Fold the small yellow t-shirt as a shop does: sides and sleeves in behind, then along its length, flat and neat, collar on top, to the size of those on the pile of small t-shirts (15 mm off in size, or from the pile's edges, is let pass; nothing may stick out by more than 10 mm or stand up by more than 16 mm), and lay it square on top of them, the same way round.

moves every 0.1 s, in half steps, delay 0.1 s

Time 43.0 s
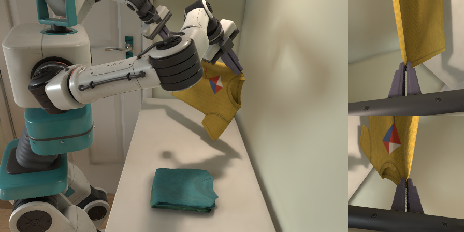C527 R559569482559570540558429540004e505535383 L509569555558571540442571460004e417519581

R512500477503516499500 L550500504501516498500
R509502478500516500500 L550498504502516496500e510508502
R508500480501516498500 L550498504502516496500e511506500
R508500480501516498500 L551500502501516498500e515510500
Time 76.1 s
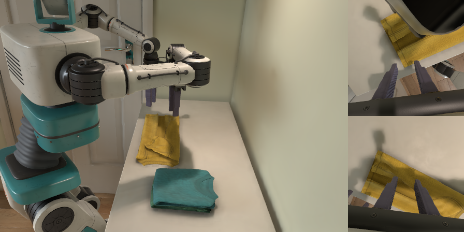C527 R507636532499600500532500405042e521562458 L481636554500600499473499404042e413545579

R508512542501522498500 L500510496500482500500
R508514542500522500500 L500514496500484500500
R506518544502522501500 L500516496500484500500
R505518541503520499500 L500518496500486500500
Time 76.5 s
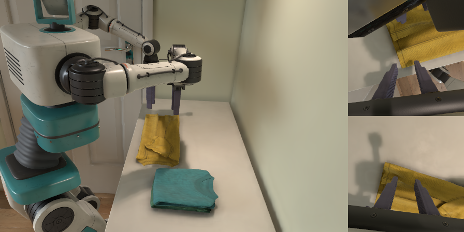C527 R509639542499600499515500401042e516564466 L481638553500600499486499401042e414546579

R504516538501518498500 L500518496500486500500
R501514533500516500500 L500516496500488500500
R502514527500512500500 L500514496500490500500
R501510520501508498500 L499510497500494500500e503496497
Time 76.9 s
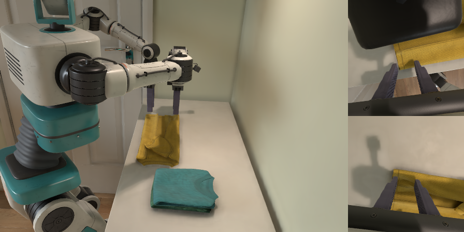C527 R510642549499600500502500400042e509567474 L481642552500600499496499400042e415548579

R499506513501506498500 L501506498500496500500
hold
hold
hold
R502502501 L500504500
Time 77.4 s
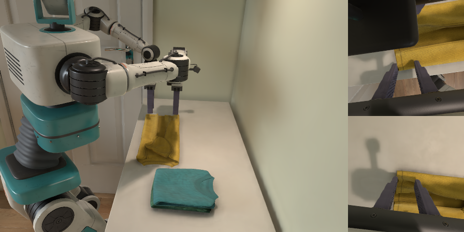C527 R510643552500600500498500400042e506568477 L481643552500600499498499400042e416548578

R502508501 L500508500
R500514500 L498514499
R500518500 L498518499
R500520500 L498518499
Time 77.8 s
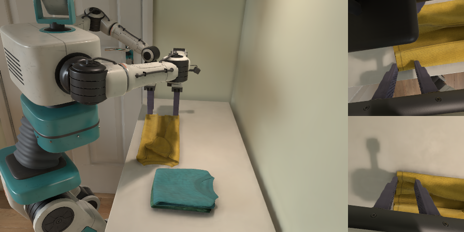C527 R510645552500600500499500400042e506568477 L481645552500600499498499400042e416549578

R500520500 L500518500
R501518498 L501520498
R501518498 L499520497
R502520501 L498518499503498499500
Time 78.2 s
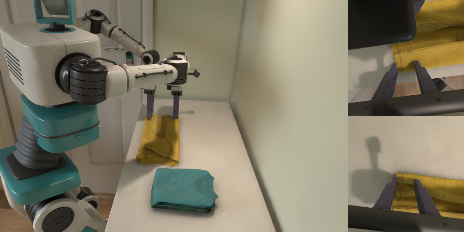C527 R510649552500600500499500400042e505571477 L481649551500600499498499400042e417551578

R500518500 L498518499
R500514500 L498516499500500500500
R500510500 L500512500
R500506500
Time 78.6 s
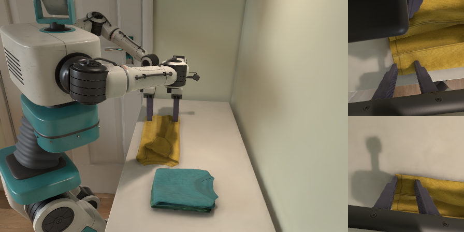C527 R510653552500600500498500400042e505573478 L480653551500600500499500400042e418553578

hold
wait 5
R500504500502500501493 L500504500500500500493
hold
R500504500500500500500
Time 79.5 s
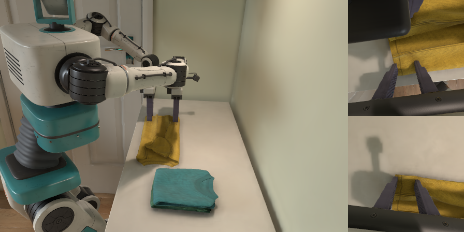C527 R510653552500600501499501400042e505573477 L480653551501600500499500400042e418553578

L500504500500500500504
hold
hold
R500504500500500500495 L500504500499500502496
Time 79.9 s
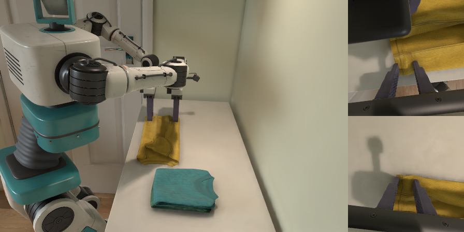C527 R510653552500600501499501400036e505573477 L480653551501600500499501400036e418553578

hold
L499504502500500500495
hold
hold
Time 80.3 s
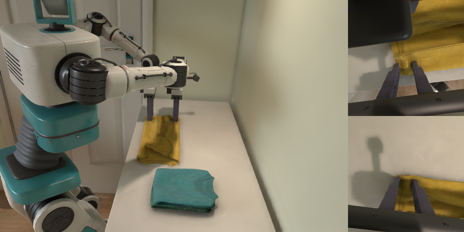C527 R510653552500600501499501400031e505573477 L480653551500600500499500400031e418553578

R500504500500500500495 L500504500500500500494
hold
hold
R500504500500500500494 L497504501499502502495
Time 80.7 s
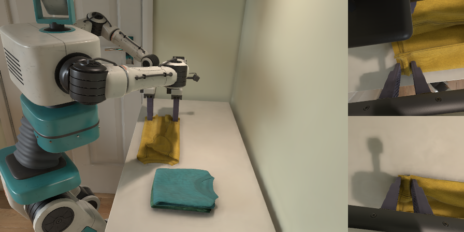C527 R510653552500600501499501400026e505573477 L481653551501600501499501400026e418553578

hold
L500506500500500500500
hold
R503504499500500500495 L498504499500500500495
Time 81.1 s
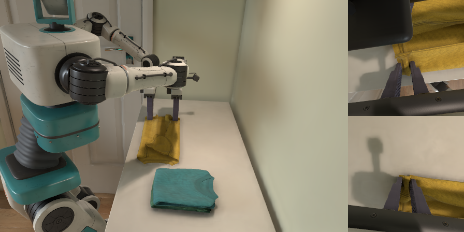C527 R510653552500600501499501400021e505573477 L481653551500600501499501400021e418553578

hold
hold
hold
R500504500500500500495 L499504502499500502494
hold
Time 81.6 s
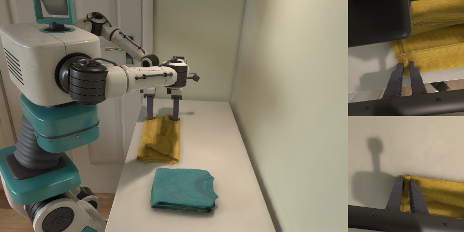C527 R510653552500600501499501400016e505573477 L481653551501600501499501400017e418553578

hold
hold
R500504500500500500494 L498506499500500500494
R500504500500500500494 L498506499500500500494
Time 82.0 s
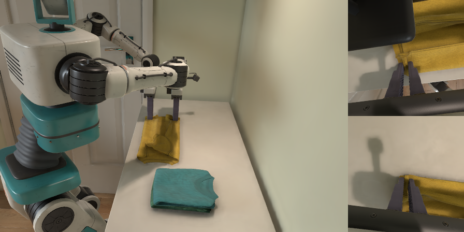C527 R510653552500600501499501400006e505573477 L481653551500600500499500400008e418553578

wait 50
R500500500 L497502501
R500494500 L497496501
R501482498 L498484499502500501500
R502472496502500501500 L500474496
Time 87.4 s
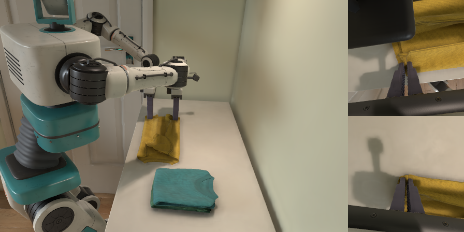C527 R510653551500600501499501400006e506572477 L480652551500600500499500400007e418553578

R501464492504500500500 L501464492503500499500e500472496
R501458487504500500500 L500458489504500500500e500468494
R499454482504500500500 L499456482504500500500e505464489
R498456478504500502500 L499456476504500500500e505468489
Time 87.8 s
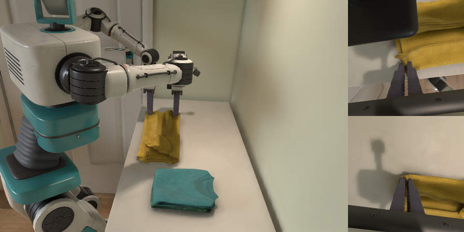C527 R510645550501600504499504400006e510568473 L480645550500600503499503400007e418548577

R501458472504500502500 L501456472506500500500
R500460468504500500500 L500458468
R500460463504500500500 L500462463504500502500
R500462459504500502500 L499464461504500502500
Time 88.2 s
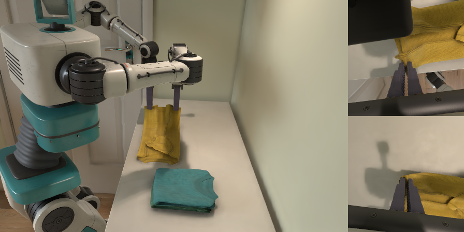C527 R510636544501600507499507400006e517563464 L480635544501600507499507400007e419541574

R499466454504500502500 L499466456504500500500
R501470451504500500500 L500468452504500500500
R500472448504500500500 L500472448506500500500
R500474448504500502500 L498476447e523474464
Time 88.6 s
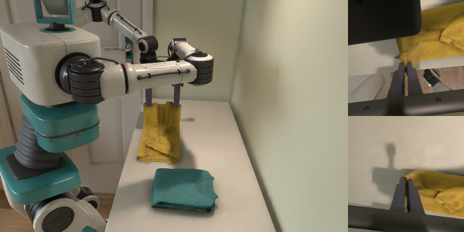C527 R510628534501599511499511401006e523560453 L480628534501600510499510401007e422536569

R499480445504500502500 L500480448504500500500
R500484448504500502500 L499484450504500500500
R500488452502500501500 L500488452
R499492461502500501500 L499492461502500501500
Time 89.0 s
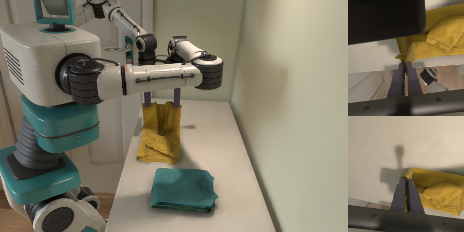C527 R510623522500599515499515401006e528558439 L480623523501599514499514401007e428531562

R499496471502500501490 L500496474502500501500
R501498483 L501498483
R501500492
L501500498
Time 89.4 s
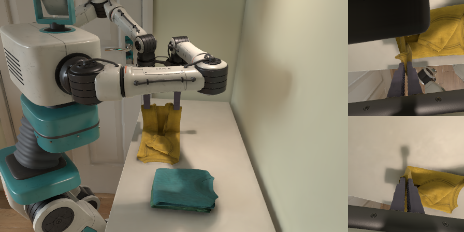C527 R510622516500599516499516401005e529558432 L480622516500599515499515401007e431530557

hold
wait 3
R499500502 L499500502
R498500504 B500500498
R498500504 L497500503502498501500 B500500495
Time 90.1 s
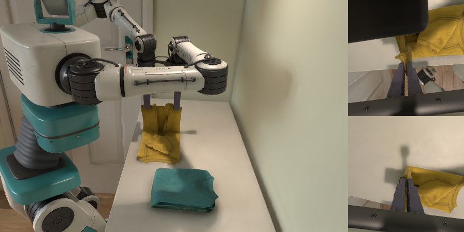C527 R510622516500599516499516401005e529558432 L480622516500599515499515401007e431530557

R498500504 L497500503 B500500493
R498500506500498500500 L497500503 B500500491
R494500510500496500500 L495500507500498500500 B500500489
R493500512501496498500 L494500510500496500500 B500500486
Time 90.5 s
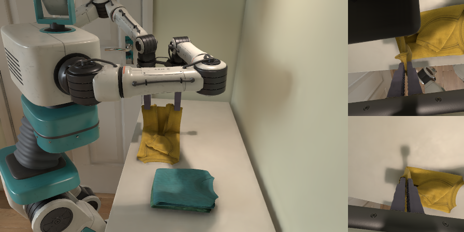C527 R510622514500599516498516401005e528558431 L481622515500599516498516401007e433530557

R491500516503496499500 L491500511500496500500 B500500484
R490500520502496501500 L490500513500496500500 B500500483
R489500521500494500500 L489500517500494500500 B500500482
R487500525500492500500 L486500518500492500500 B500500480
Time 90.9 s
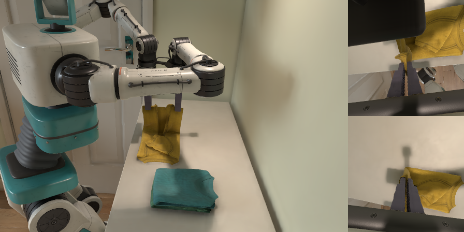C527 R511622513501599517496517401005e527558428 L481622514501599516496516401007e435530558

R487500527500494500500 L486500518500492500500 B500500479
R487500527500494500500e495492528 L485500520500492500500 B500500478
R486500529500492500500 L485500522500492500500 B500500477
R484500532500492500500 L485500522500492500500 B500500477
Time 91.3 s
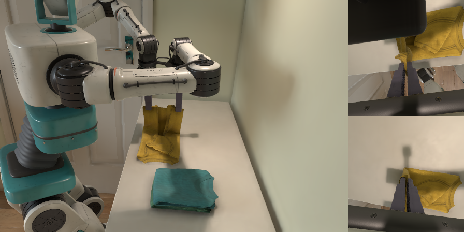C527 R512622512501599516495516401005e524557427 L482622513501599515496515401007e439529559

R483500532500492500500 L482500523502492501500e483490515 B500500477
R484500532503490499500 L481500525502492501500e483492515 B500500476
R484500532503490499500 L483500525500492500500e482494518 B500500476
R484500534500492500500 L484500524500490500500 B500500477
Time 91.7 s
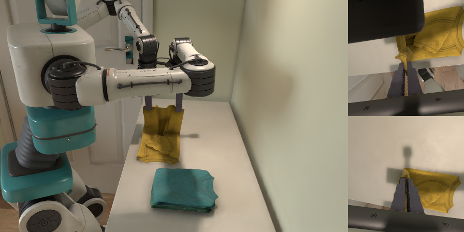C527 R512622511501599516495517401005e520557426 L482622513501599516495516401007e442528560

R481500535500492500500 L482500523500490500500 B500500479
R482500534500492500500 L481500525499492502500 B500500480
R484500532502492501500 L484500524499492502500 B500500480
R486500529502492501500 L485500522502492501500 B500500481
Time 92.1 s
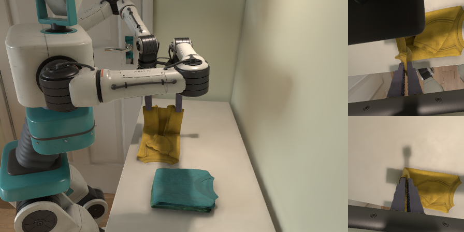C527 R512622512501599516495516401005e516557426 L482622513501599515495515401007e445527562

R487500527500492500500 L485500520502492501500 B500500483
R487498527500492500500 L485500520500492500500 B500500485
R487498525501494498500 L488500519500494500500 B500500487
R488500523501494498500 L489500515500494500500 B500500490
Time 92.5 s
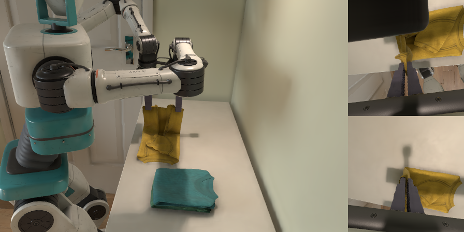C527 R511622512501599516496516401005e513557426 L482622514501599515496515401007e447527564

R490500520500494500500 L490500513500494500500 B500500492
R491500516 L491500511500496500500 B500500494
R495500513500498500500 L494500510 B500500496
R496500509 L495500507502498501500
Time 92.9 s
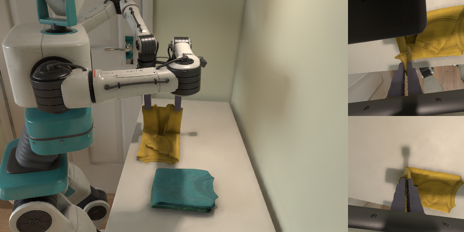C527 R511622514501599516497516401005e511557427 L481622515501599515497515401007e448527566

R497500507500498500500 L496500505
R498500506 L496500505500498500500
hold
R497500501
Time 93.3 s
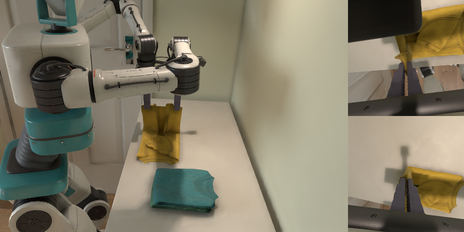C527 R510622515501599516498516401005e511557429 L480622516500599516499516401007e447527566

hold
hold
hold
R500500496 L500500496
R498500490500498500500 L500498489
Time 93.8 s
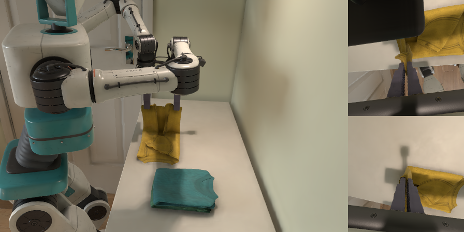C527 R510622515501599516498516401005e511557429 L480622516500599516499516401007e447527567

R498498480 L500498478502500501500
R500498470502500501500 L500500470
R501500461504500502500 L498502462504500500500
R499504454504500502500 L499502456504500500500
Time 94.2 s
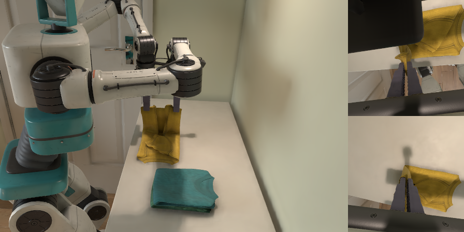C527 R509622510501599517499517401005e512557425 L480622511500599517499517401007e450526563

R499506450504500500500 L498506452504500500500
R499510450504500500500 L499510450
R501514451504500502500 L501512451503500499500
R500516452504500502500 L500514452504500500500e527502444
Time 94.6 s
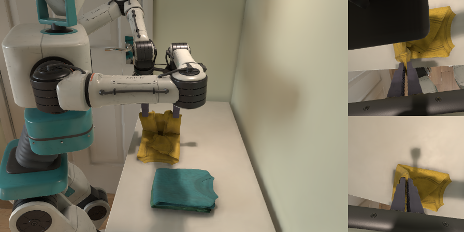C527 R509623499501598520499520402005e514559412 L480623500500598520499520402007e456526553

R499520454504500500500 L501520457504500500500e525504445
R501522457 L500524459504500500500e523510449
R498526462504500502500 L498526462e522516453
R499528465504500502500 L499528465504500500500
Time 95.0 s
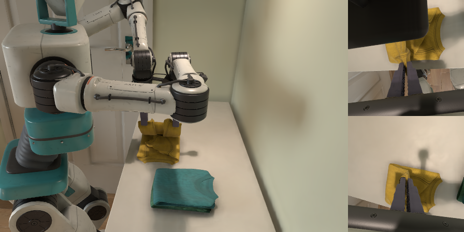C527 R509628490500597523499523403005e514562400 L480628490500597524499524403007e462528541

R500530468504500500500 L501530470504500500500
R500534470504500500500 L501532472
R501536477504500500500 L501534477503500499500
R499536480504500500500 L499536480504500500500
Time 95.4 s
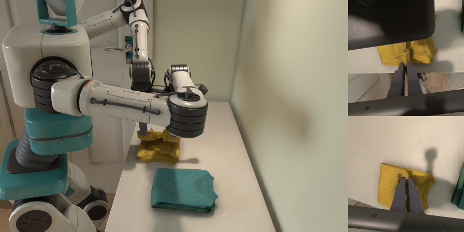C527 R509635483500596527499527404005e512566391 L480635484500597526499526403007e466532532

R501536483504500500500 L500536485504500500500
R501536487504500500500 L500536489504500500500
R500532494 L499532493
R499526497503500499500 L500526496e508524492
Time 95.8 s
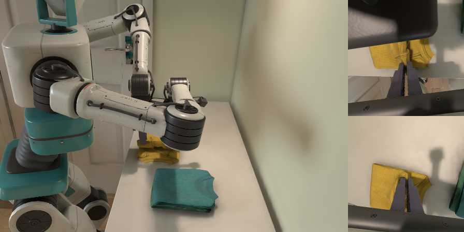C527 R509643479500596530499530404005e510570385 L480643481500595530499530405007e469538524

R501518498 L501518498503500499500e507524499
R501512498502500501500 L500512500e506522502
hold
hold
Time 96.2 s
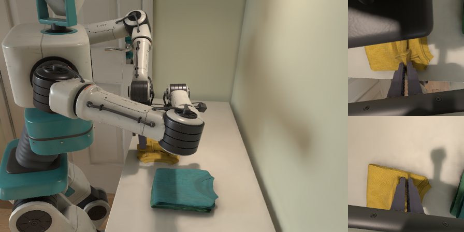C527 R509646479500595531499531405005e510572384 L480646481501595531499531405007e470543523

hold
hold
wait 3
R500502496496500500513 L500502496496500500511
R499502491491500501523 L500502489491500501521
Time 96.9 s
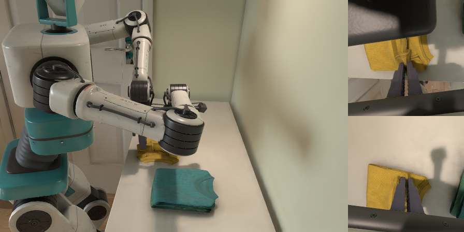C527 R509646479500595531499531405005e510573384 L480646481501595531499531405007e470543523

R500502489489500500500 L500502489488500502500
R500502489489500500533 L500502489489500500531
R500502489489500500500 L501502487489500500500
R500502489489500500522 L501502487489500500508
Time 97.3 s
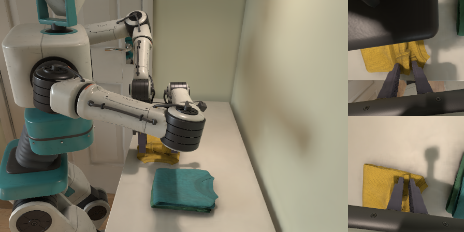C527 R509647477500597524499524403024e511572387 L480647478500597524499524403038e470544527

R500502489489500500500 L498502488489500500500
R500502489487500499506 L498502488489500500506
R500502489489500500500 L500504489487500499500
R499502491489500500500 L500504489489500500500
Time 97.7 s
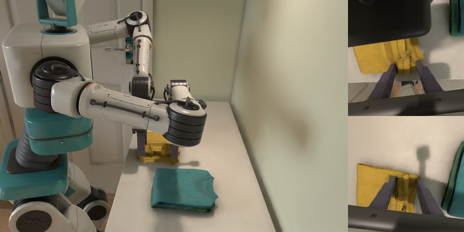C527 R509647475500599515499515401052e511570390 L479647476500599516499516401052e470544531

R500502494 L500500494493500501500
hold
L500500500
hold
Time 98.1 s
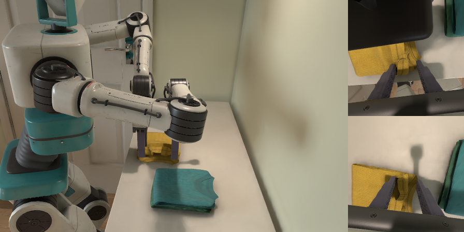C527 R509647473500599510499510401052e512570392 L480647474500599510499510401052e470545533

hold
R498500504 L500500504
R499498508497500501500 L501498509498500499500
R499498517496500500500e506492528 L501498513
R502498522496500500500e506490533 L501498518496500500500
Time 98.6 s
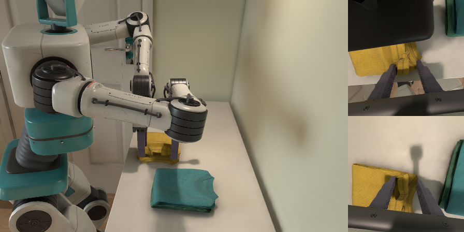C527 R509647474500600510499510400052e512570393 L480647475500600510499510400052e470545535

R502498520496500500500 L501498518494500500500
R501500518494500500500 L502500516494500500500
R499502513494500500500 L502504512496500500500
R501506509494500500500 L501508507495500502500
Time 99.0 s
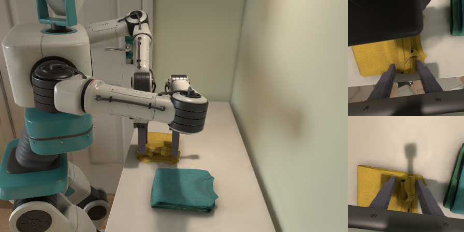C527 R509647478500600506499506400052e513568400 L480647479501600506499506400052e468545541

R500510504494500500500 L502510505493500501500
R499514502494500500500 L503512503494500500500
R501510498 L503510499496500500500
R500504496497500501490 L500504494498500499490
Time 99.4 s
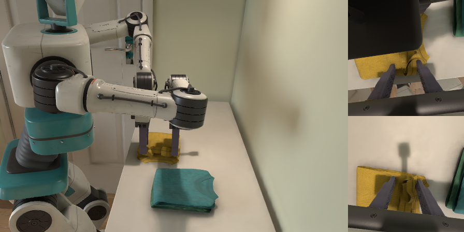C527 R509649480500600501499501400052e514569405 L480649480500600501499501400052e467547545

R499500491500500500490 L500500489498500499490
R499500487500500500490 L500500485500500500490
R499500480 L499500480500500500500
R501502477 L500500478500500500490
